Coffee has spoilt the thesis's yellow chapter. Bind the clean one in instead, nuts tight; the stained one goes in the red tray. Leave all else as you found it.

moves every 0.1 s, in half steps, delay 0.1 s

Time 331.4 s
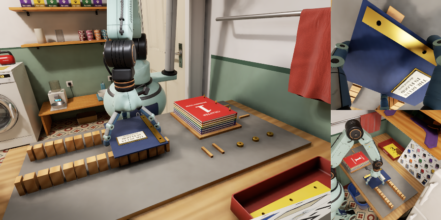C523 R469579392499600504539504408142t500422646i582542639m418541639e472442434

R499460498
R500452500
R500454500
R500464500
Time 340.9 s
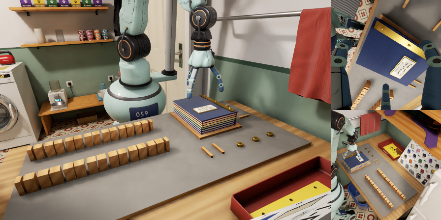C523 R533558433498600505541505409142t500418647i571541646m428541646e484432462

R512504471500496500500i489494500m511494500
R521506449500492500500t500510500i491494500m510495500
R528508429497488499500t500507499i491495499m509495499
R534510418497486499500t500506500i490494500m510495500
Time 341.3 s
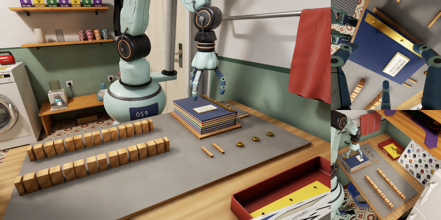C523 R536559425498600505545505411121t500431647i559534647m441534647e487433458

R536510413497486499500t500505500i490494500m510494500
R538512410497486499500t500506500i489494500m510494500
R538512410497486497500t500507500i490494500m510494500
R538510410497486497500t500508500i490494500m510494500
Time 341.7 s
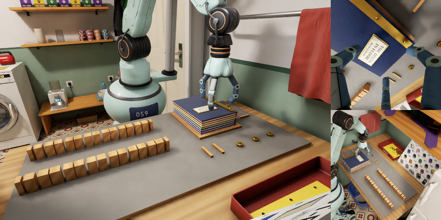C523 R544562406498600504554504416098t500438647i547527647m453527647e496440448

R537510408495484498500t500509500i490494495m510494497
R538512410496484500500t500509500i490494491m510494492
R536516413496484500500t500509500i488493487m510494489
R530534428497488497500t500510499i490494490m511494489
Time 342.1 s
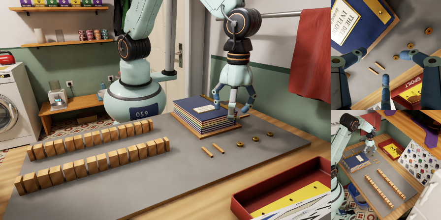C523 R552564386499600502563502423070t500449647i533519640m466520642e503449437

R521556449497492497500t500512493i490495494m510494493
R512558471t500512489i492496498m510495496
R505546490t500512488i495497500m507496499
R500526500t500511492i497498500
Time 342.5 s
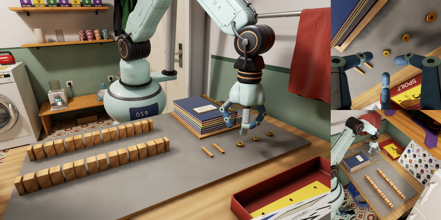C523 R556575376500600501567501426043t500464638i522513633m477513633e509459429

R499510503t500508496
Rt500506499
Rt500505500
Rt500496501i495497497m504497497
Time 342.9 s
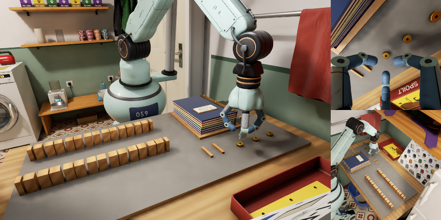C523 R555577377500600500567500426032t500474633i520512633m480511633e510461428

Rt500502500i499500500m500500499
Rm499500500
Ri502501501
Rm499501501
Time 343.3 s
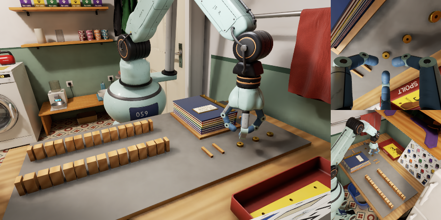C523 R555577377500600500567500426029t500476633i519511632m481511632e510461428

hold
hold
R500518500
R500534500
R500540500
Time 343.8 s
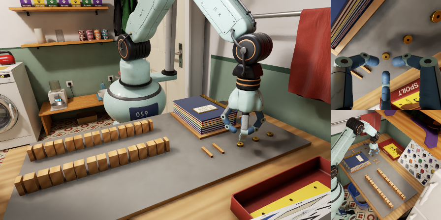C523 R555580377500600500567500426030t500477633i520511632m480511632e510461427

R500538500
R500532500
R500524500
R500512500
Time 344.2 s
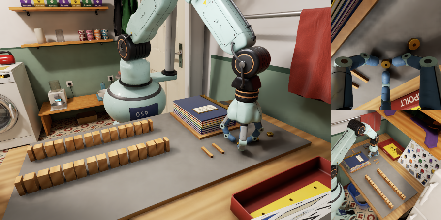C523 R555587377500600500567500426030t500477633i520511632m480511632e512466425

hold
hold
Rt500505500i496498500m504497500
hold
Rt500505500i496498500m504497500
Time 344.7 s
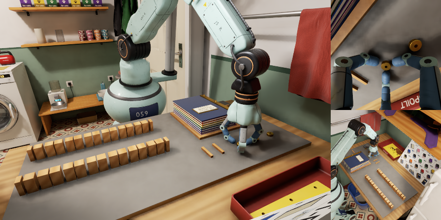C523 R555588377500600500567500426029t500478633i519511632m481511633e513466424

Rt500504500i496497500m504498500
Rt500504500i496497500m504498500
Rt500504500i496497500m505498500
R500502500t500500499i499499499m501499499
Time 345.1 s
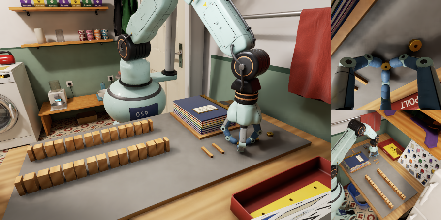C523 R555588377500600500567500426017t500484633i514508633m486508633e513466424

Rt500501498i496498497m504498497
Rt500504497i493497495m506496495
Rt500505497i493496495m507496495
hold
hold
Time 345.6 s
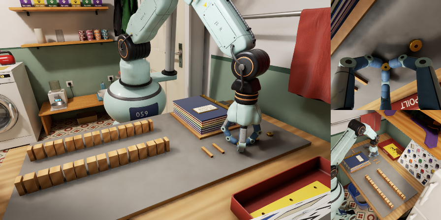C523 R555588377500600500567500426015t500484632i513508632m486507632e513467424

R500478500
R500454500
R500424500
R501410502500496500500
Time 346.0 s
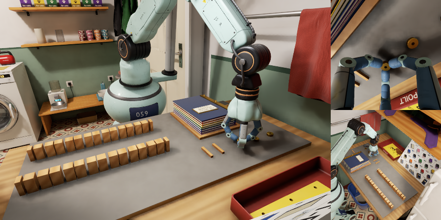C523 R556583377500600500567500426015t500484632i513508632m487507632e511464426

R500414515500476500500
R497434529501452502500
R493462543501422502500
R493486554501400502500
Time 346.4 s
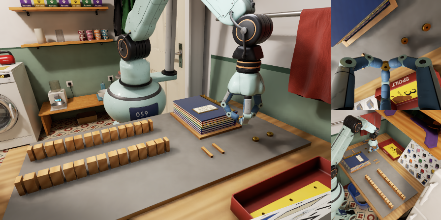C523 R555566380500600499580500440015t500484632i513508632m487507632e506454433

R492498561500390500500
R492500561500390500500
R492500561500388500500
R492500561501390502500
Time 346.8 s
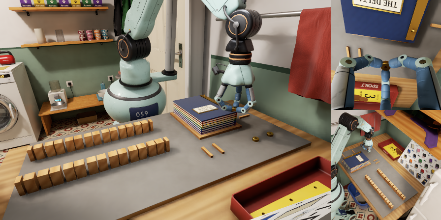C523 R554564393500600499599500515015t500484632i513508632m487507632e504448440

R490500562501390502500
R490498562500390500500
R492498561500388500500
R493500563501388502500
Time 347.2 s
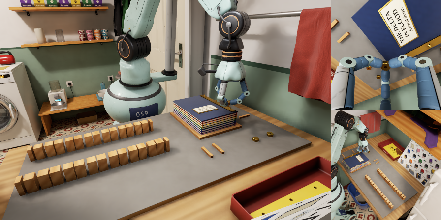C523 R552564406500600499556501583015t500484632i513508632m487507632e501443446

R492500561501390502500
R490500562502388499500
R491500559502392499500
R492500557500398500500
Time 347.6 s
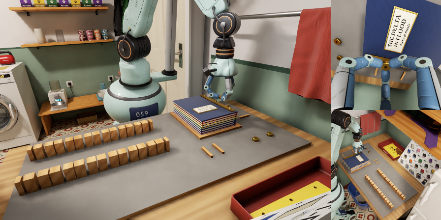C523 R550564420500600500476501597015t500484632i513508632m487507632e499439452

R493500543500420500500
R497500529500446500500
R498500516501472502500
hold
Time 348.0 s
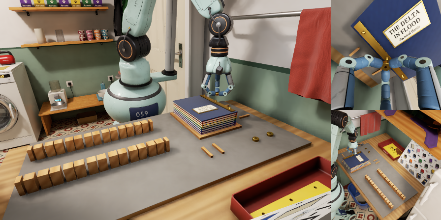C523 R549564429500600499425501566015t500484632i513508632m487507632e497437456

R500500500502500499500
hold
hold
R499510498
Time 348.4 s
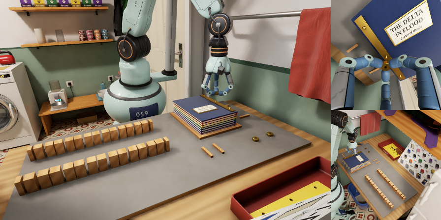C523 R549564430500600500422500563015t500484632i513508632m487507632e497437456

R499520498
R500522500
R500518500
R498512501
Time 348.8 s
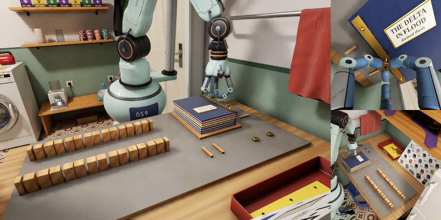C523 R549567430500600500422500563015t500484632i513508632m487507632e499438455

hold
hold
hold
R500502500
R500506500
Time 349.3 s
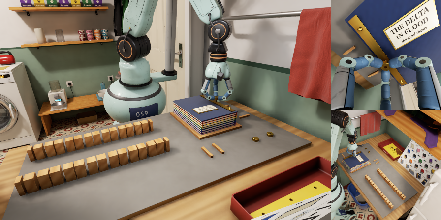C523 R549569430500600500422500563015t500484632i513508632m487507632e500439454

R500510500i495496496m506498496
R500510500
R500510500
R500512500t500503498i496497498m505498498
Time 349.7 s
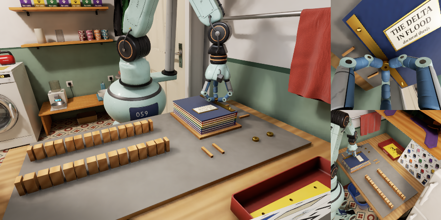C523 R549571430500600500422500563015t500484632i514507631m487507631e501440454

R500510500
hold
R500500500t500504498i495496497m506497497
hold
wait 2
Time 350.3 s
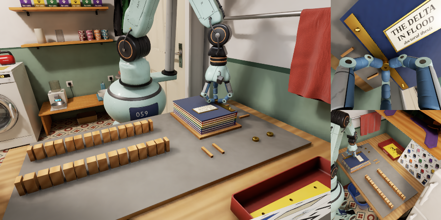C523 R549572430500600500422500563015t500484632i514507632m487507632e502440453

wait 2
R499500498500514500500i495497497
R499500498500558500500i494497497
R499500498500598500500t500505497i493496496m507496495
R500500500500618500500i492495495m508495494
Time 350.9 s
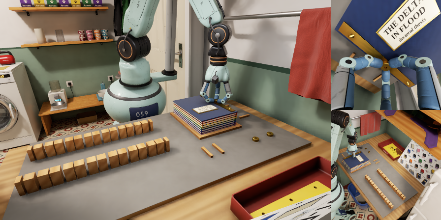C523 R549572430500600500444500583015t500484632i513507632m487508632e502440453

R500500500500618500500t500506496i491495494m510494493
R499500498500618500500
R499500498500618500500
R499500498501620502500
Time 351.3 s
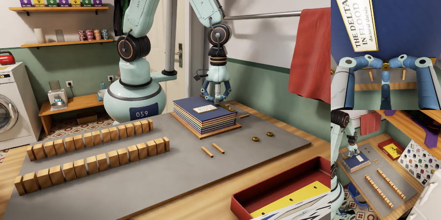C523 R549572430500600499528501596015t500485631i513507632m487507632e502440453

R500500500502620499500
R500500500500616500500
R497500499500618500500
R497500499500618500500
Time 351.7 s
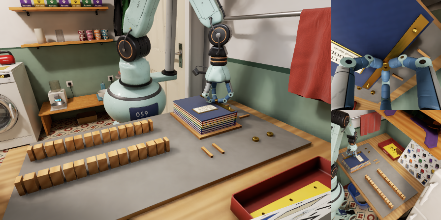C523 R549572430500600500592501538015t500485631i513507632m487507632e502440453

R498500501500620500500
R500500500502618499500
R500500500502618499500
R498500501500618500500
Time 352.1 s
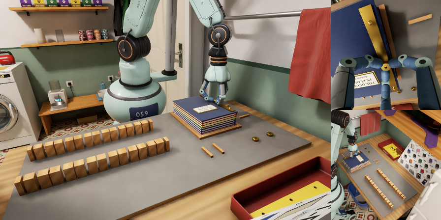C523 R549572430500600500588500452015t500485631i514507632m487507632e502440453

R498500501500618500500
R500500500500618500500
R500500500500618500500
R500500500500618500500
